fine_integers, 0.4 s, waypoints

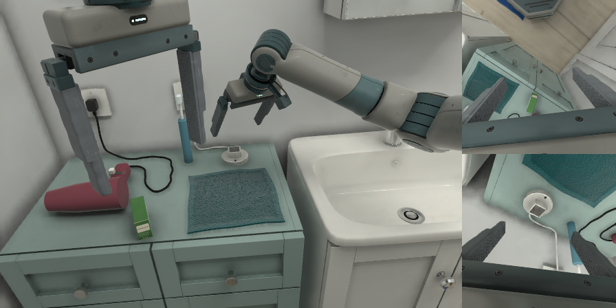R 749 -454 128, 53 -14 -84, 31 95 4, 128. L 520 -53 312, 0 0 -100, 0 100 0, 128. Camera 227 117 500, 60 -62 -51, -74 -67 -6
74927,-45364,12828,4171,25280,-659,12800,51981,-5271,31182,1,-31393,-37,12800

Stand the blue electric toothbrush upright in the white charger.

81659,-35295,16962,3513,24170,-1294,12800,51962,-5294,31196,3,-31402,-13,12800
